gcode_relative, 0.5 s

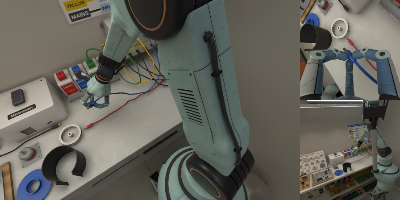R 434 219 146, 4 55 -83, 29 -80 -52, 12, tips 0 -13 131, 14 6 132, -13 6 132. Base. Head -32 58. Camera 29 174 695, 45 -28 -85, -53 -85 0

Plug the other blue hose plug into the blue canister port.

G91 G1 X56.0 Y-1.5 Z65.4 A-16.9 B-9.0 C16.9 S0.2
M100 (thumb) 0.0 -0.9 0.7
